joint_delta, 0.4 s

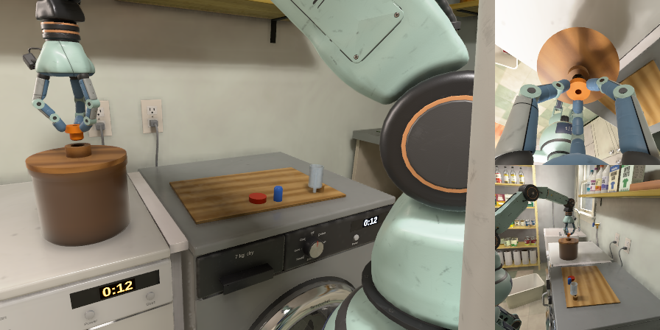R joints -8 33 65 -1 75 111, 586 79 223, 0 -1 -100, -22 -98 1, 30, tips 0 -21 145, 20 12 145, -20 13 145. Torso joints 279. Base. Camera -49 359 328, 58 -77 -28, -79 -61 2

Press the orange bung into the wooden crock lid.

R498501509495487503485t500529483i465479474m535479474 B500500500
